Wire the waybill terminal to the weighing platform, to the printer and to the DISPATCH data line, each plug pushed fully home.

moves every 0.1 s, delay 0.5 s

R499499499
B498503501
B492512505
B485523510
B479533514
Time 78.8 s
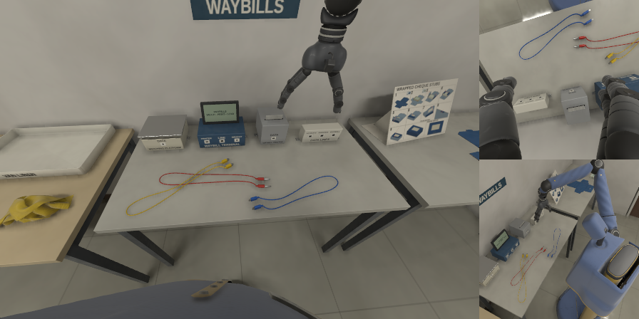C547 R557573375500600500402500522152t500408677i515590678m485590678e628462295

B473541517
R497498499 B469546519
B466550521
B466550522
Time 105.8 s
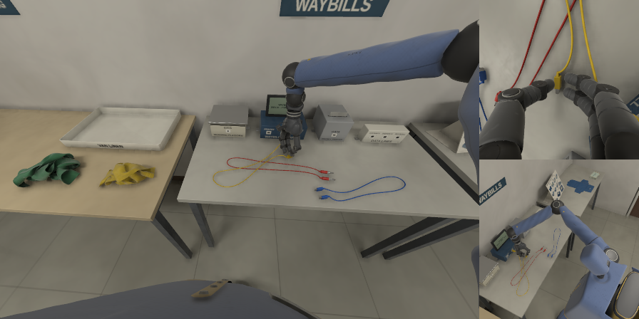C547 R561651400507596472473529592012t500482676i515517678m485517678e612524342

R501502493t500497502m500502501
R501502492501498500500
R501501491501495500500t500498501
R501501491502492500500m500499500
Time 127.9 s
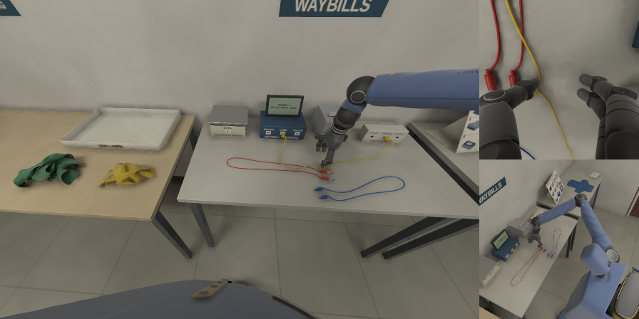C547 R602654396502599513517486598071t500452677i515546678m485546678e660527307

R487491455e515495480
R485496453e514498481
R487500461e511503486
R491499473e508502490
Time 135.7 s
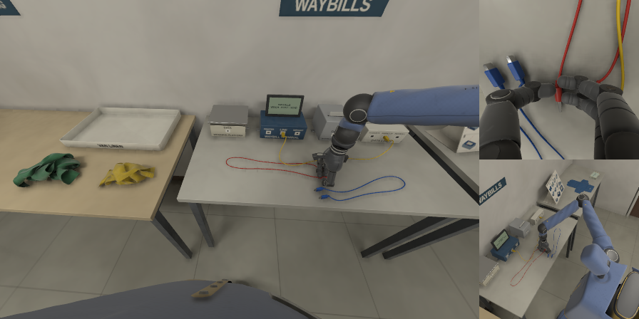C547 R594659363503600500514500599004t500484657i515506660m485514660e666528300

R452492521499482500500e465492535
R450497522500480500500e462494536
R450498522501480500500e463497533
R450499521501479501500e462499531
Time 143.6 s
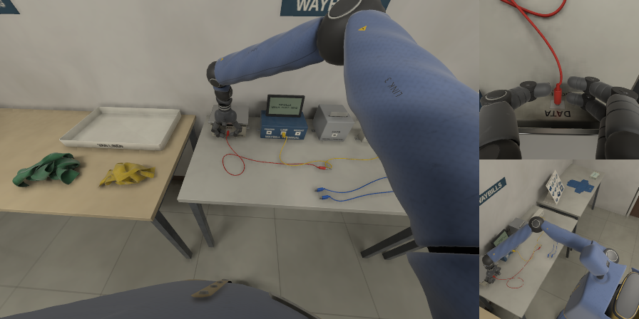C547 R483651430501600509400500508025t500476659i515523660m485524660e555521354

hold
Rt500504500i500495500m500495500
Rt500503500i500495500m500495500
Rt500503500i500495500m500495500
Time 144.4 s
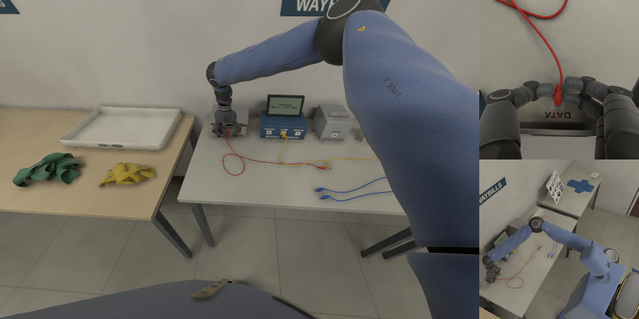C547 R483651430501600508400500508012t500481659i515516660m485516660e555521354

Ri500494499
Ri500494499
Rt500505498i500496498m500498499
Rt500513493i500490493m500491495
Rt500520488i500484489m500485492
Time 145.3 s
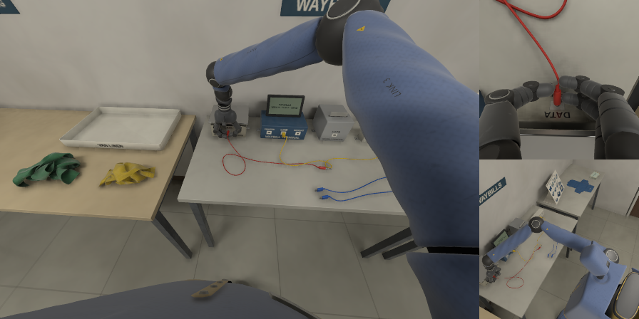C547 R483651430501600508400500509007t500482658i515509661m485514659e555521354

Ri500483489m500483491
Rt500519487
R500498501
R500498504
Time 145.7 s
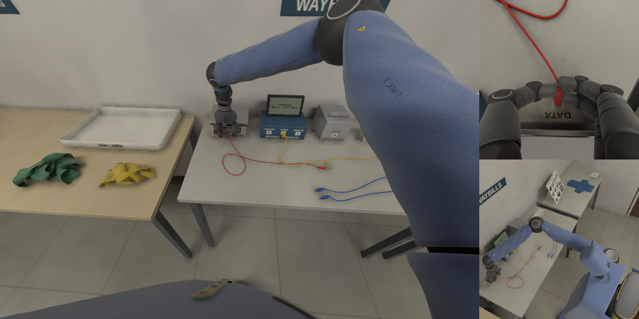C547 R483651430501600508400500509002t500485657i515507660m485513659e555521354

R501499507
R501499510i500482489
R501499510
R501498511
R501498509
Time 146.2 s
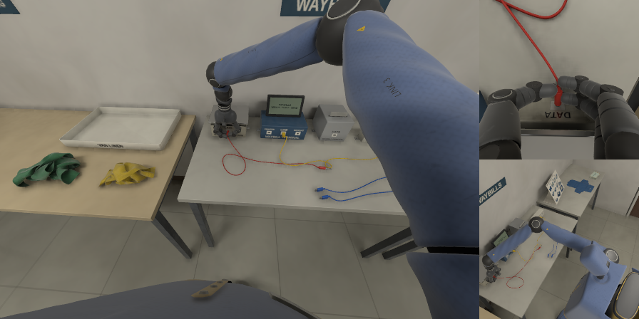C547 R483651430501600508400500509002t500485657i515507660m485513659e554521354

R500498503
R500498500
hold
hold
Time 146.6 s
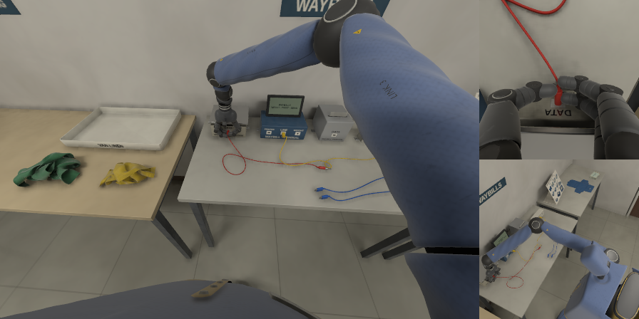C547 R483651433501600508400500508002t500485657i515507660m485513659e553522355

R499499500t500519488i500483489m500483491
Rt500513492i500491493m500489494
R499499499t500499498i500506498m500502499
R499498499t500490502i500515500m500510501
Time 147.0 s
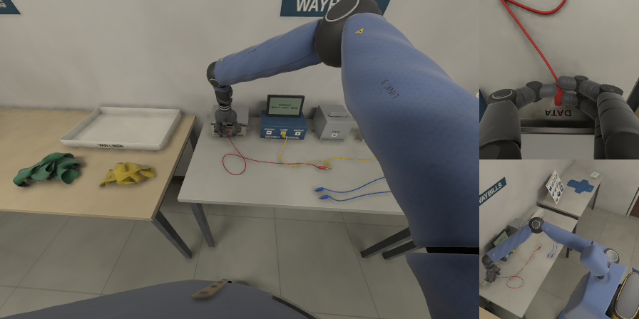C547 R483651432501600509400500509002t500485657i515507660m485513659e554522354

R499492498t500488502i500517500m500511501
R499485496t500489502i500515501m500510502
R499481494t500496500i500506500m500504500
R499482494i500501500m500501500
R500489496t500501500i500498500
Rt500501500e498500500
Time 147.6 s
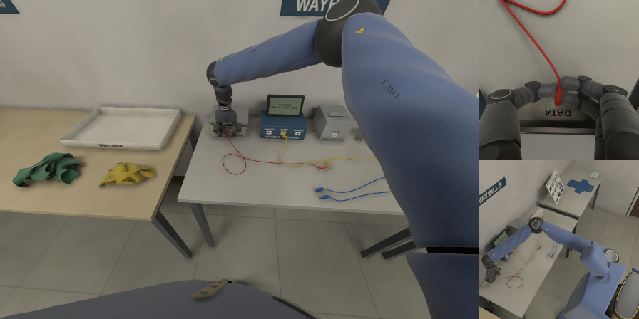C547 R483651431501600509400500509016t500480658i515516659m485519659e554521354

hold
hold
R505494491
R512490481
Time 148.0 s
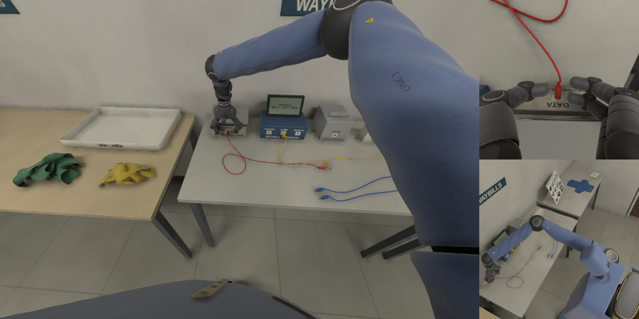C547 R483643429501600509400500508030t500473658i515526660m485525660e556517353

R525487474500505500500e534488495
R536488471500510500500e543488493
R545492474499516501500e548494493
R549497478498520501500e548500493
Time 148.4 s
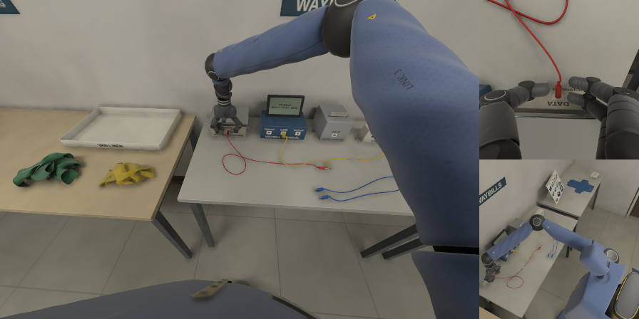C547 R483643429501600508400500508029t500474659i515524660m485525660e558515352

R551498480498522500500e547503492
R550499481498522500500e545504490
R550499480498523500500e544505489
R550499480498523500500e545506487
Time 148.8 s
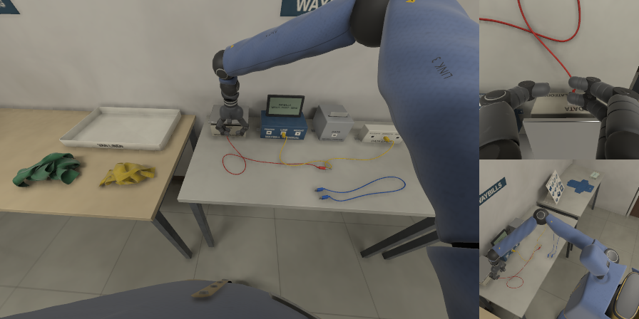C547 R495639418502600509402500519028t500474659i515524660m485525660e576510349

R549499481498522500500e545506485
R550499481498522500500e544506483
R550498481499522500500e544506481
R550499481499522500500e544507479
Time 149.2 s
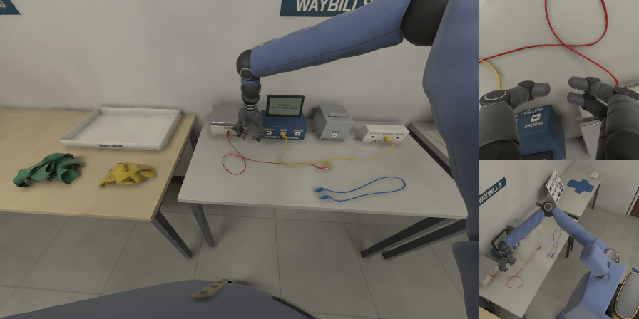C547 R515639410503600507411499546028t500474659i515524660m485525660e592510345

R550499480499522500500e543507477
R550499480499523501500e542507475
R549498481499523501500e542507473
R550499481499522501500e540509472
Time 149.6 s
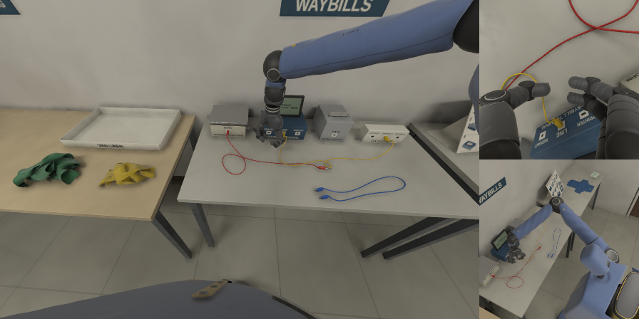C547 R540638400503600503436499577028t500474659i515524660m485525660e619511335

R550500480499522500500e538507470
R549501480499522500500
R547505481500521501500
R545512482500519501500e533516470
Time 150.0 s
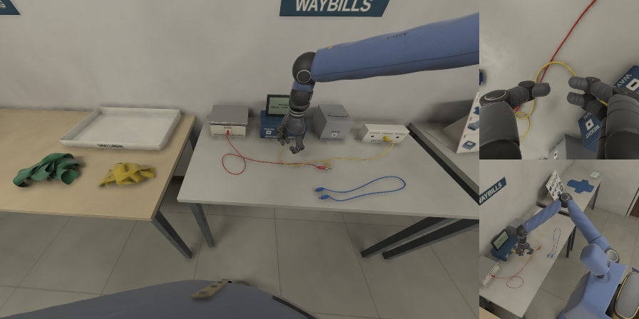C547 R562639392502600502466499594028t500474659i515524660m485525660e638514323

R534515485499514500500e523514479
R521513490500509499500e514513488
R509508494500505499500e507507494
hold
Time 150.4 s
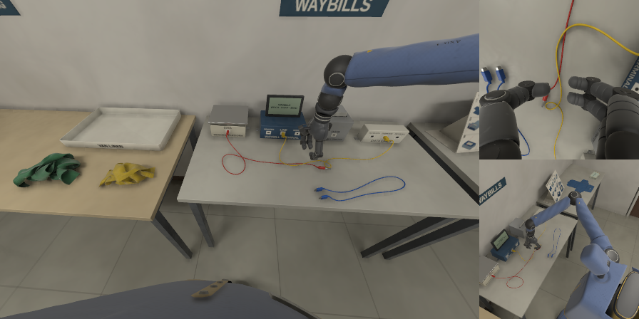C547 R582639385501600500495500600028t500474659i515524660m485525660e651516313

hold
hold
hold
hold
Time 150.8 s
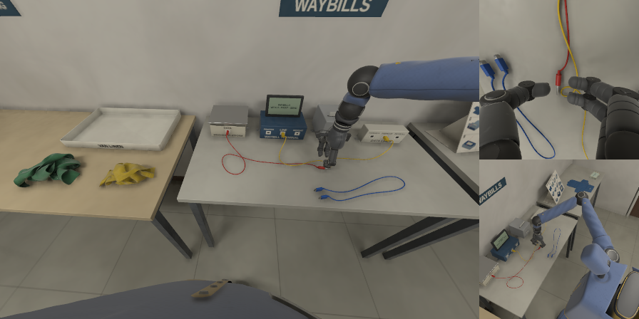C547 R597646378500600500519500598028t500474659i515524660m485525660e663522302

hold
R498498500
hold
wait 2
R497507500500498499500
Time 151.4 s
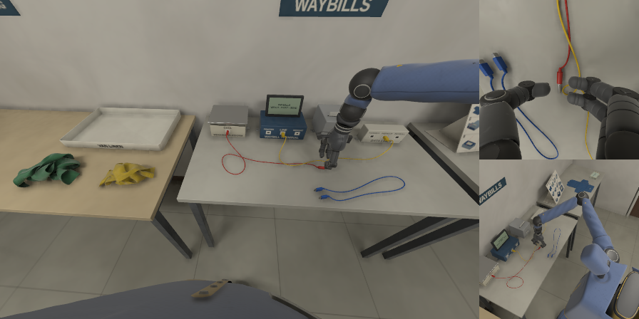C547 R598646378500600500520500598028t500474659i515524660m485525660e663522302

R495514501500496499500
R494517501500496498500
R495516500500496498500
R496516500
R498515500
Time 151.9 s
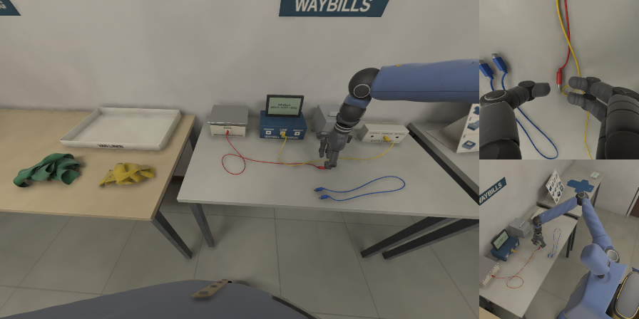C547 R597647378500600500519500598028t500474659i515524660m485525660e662523303

R499513499e500509503
R499509498e499504502
R499505499e500504501
R499502499
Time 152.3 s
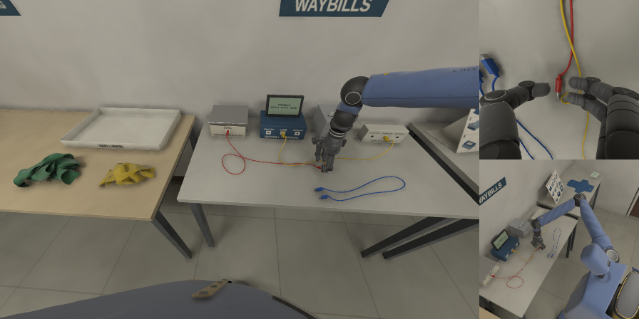C547 R596655379502600499513500599028t500474659i515524660m485525660e660527307

Ri500501501
hold
hold
R500500499t500505500i500496501m500495500
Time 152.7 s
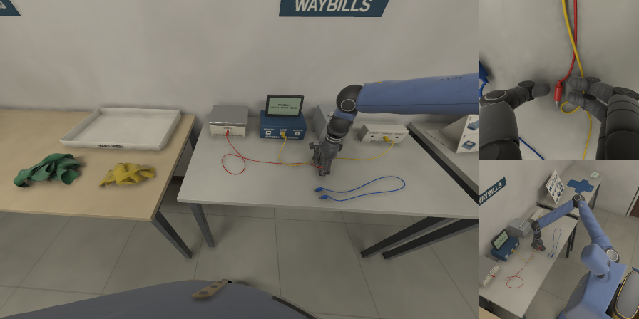C547 R595660379503600499513500599028t500474659i515524659m485525660e659528308

R501500499
Ri500496501m500495500
Rt500503500i500496501m500495500
Ri500496501m500495500
Rt500503500i500496500m500495500
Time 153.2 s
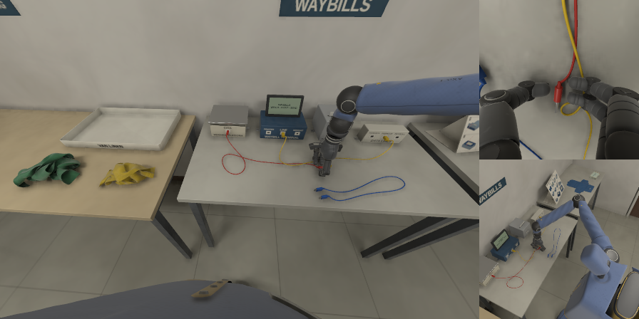C547 R596660379502600500513500599028t500474658i515524659m485525660e660529308

Rt500503500i500496500m500495500
Rt500504500i500496501m500495500
Rt500498500i500496501m500501500
Ri500496501m500501500
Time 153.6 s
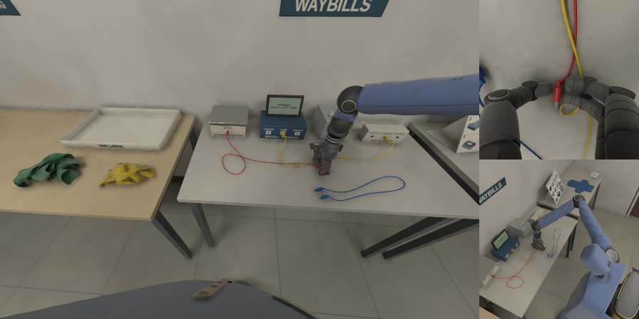C547 R596660379502600500513500599016t500480658i515518659m485517660e660529308

R499500498i500495500
Ri500495500
Ri500495500
Ri500495500
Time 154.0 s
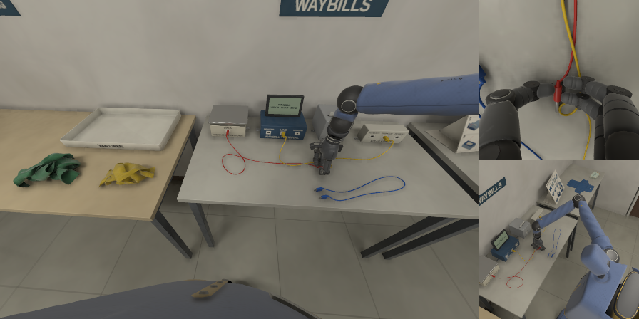C547 R596660379502600500513500599011t500482659i515516660m485514660e660529308

Ri500495500
Ri500495500
Ri500495500
Ri500495500
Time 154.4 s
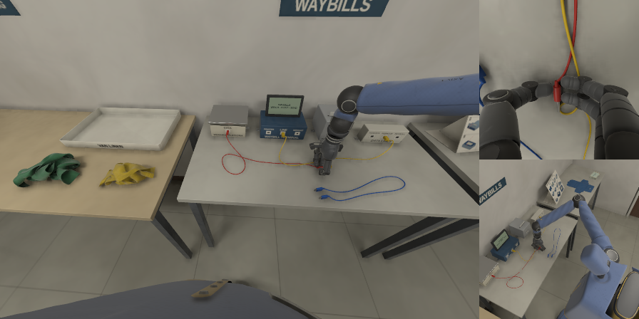C547 R596660379502600500513500599012t500479658i515511660m485515660e660529308

Rt500503500i500497500m500499500
Rt500511495i500494496m500493496
Rt500519491i500488492m500486493
Rt500522487i500483489m500483490
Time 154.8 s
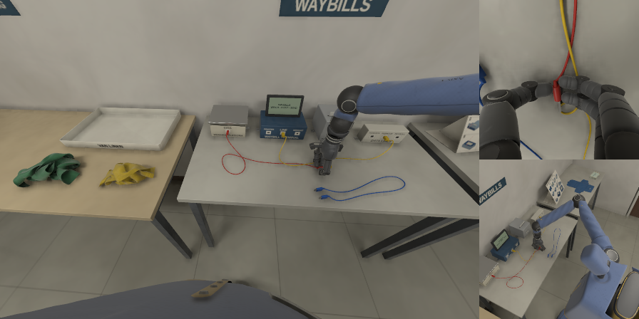C547 R596660379502600500513500599011t500478659i515508660m485515660e660529308

Rt500519489m500483491
hold
R499497499
R499488499
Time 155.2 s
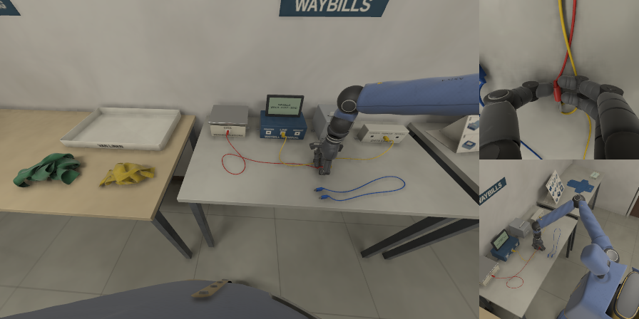C547 R596660379502600500513500599006t500482657i515507660m485514660e660529308

R498477501t500518489i500482489m500483490
R495466506e495482500
R490462513500496500500
R486464521500486500500
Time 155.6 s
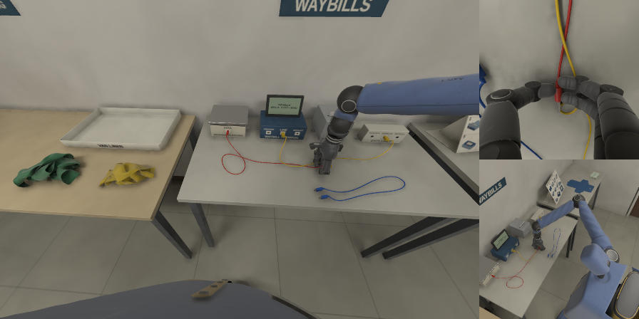C547 R596660379502600500513500599004t500484657i515507660m485514660e660529308

R484473525499476500500
R485485524499468500500e479487517
R487495520500464500500e482489514
R488498518501463500500
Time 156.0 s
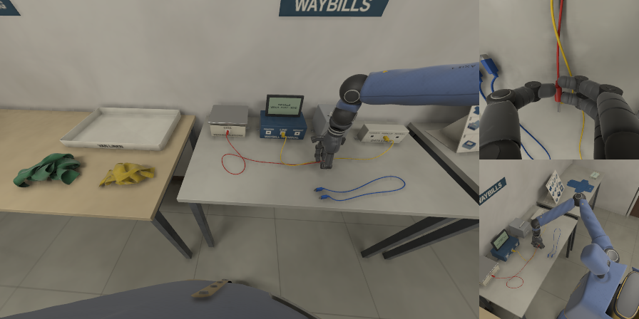C547 R594647382502600500511500599004t500484657i515507661m485513660e658521308

R488499517500462500500
R487500518500462500500e482495514
R487502519501463500500e481494514
R486506519500463501500e480499516
